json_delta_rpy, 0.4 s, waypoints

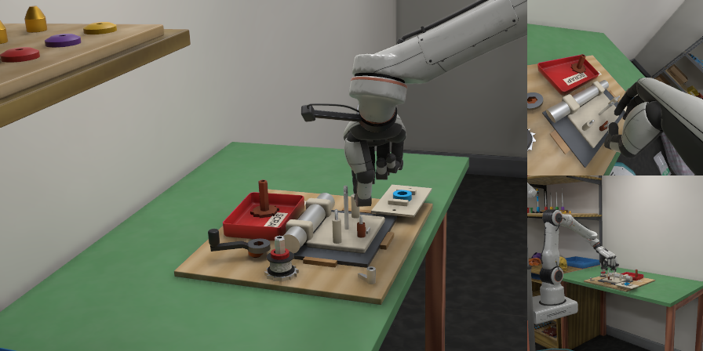R 546 16 101, 1 0 -100, 49 -87 1, 9, tips 25 45 155, 25 88 156, 9 61 105, -14 57 94, -30 56 85. Base. Camera -66 1254 659, 52 -78 -34, -84 -53 -6

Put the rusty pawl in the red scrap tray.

{"arm": {"position": {"x": -2.4, "y": 1.0, "z": -61.4}, "rotation": {"roll": 0.3, "pitch": 1.0, "yaw": -2.4}, "thumb": {"thumb_x": 0.1, "thumb_y": 0.1, "thumb_z": 0.0}, "index": {"index_x": 0.0, "index_y": -0.4, "index_z": -0.2}, "middle": {"middle_x": -0.1, "middle_y": 0.0, "middle_z": 0.1}, "ring": {"ring_x": 0.0, "ring_y": -0.2, "ring_z": -0.7}, "little": {"little_x": 0.3, "little_y": 0.0, "little_z": 0.1}}, "base": {"forward": 0.1, "left": 0.0, "turn_left": 0.0}}
